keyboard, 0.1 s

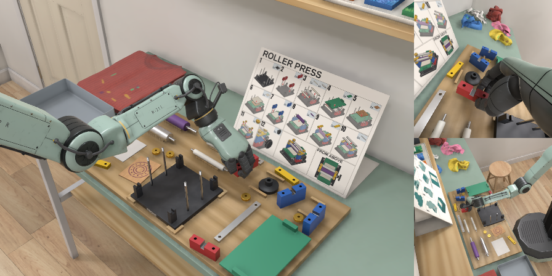R 52 886 979, 16 98 13, 63 0 -78, 14, tips 20 40 148, 30 73 150, 8 73 149, -14 49 71. Base. Camera 965, -3 62 78, 100 4 0

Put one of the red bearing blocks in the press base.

> a3 r20 s3 x13
